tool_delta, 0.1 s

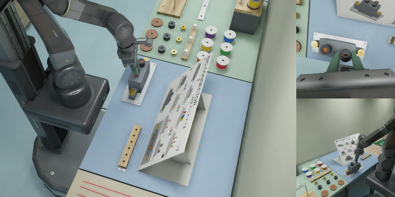R -48 1053 852, 21 98 -1, -5 0 -100, 30. Base. Camera 1188, 0 83 56, 100 0 0

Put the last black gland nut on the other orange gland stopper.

R501500501500500500471
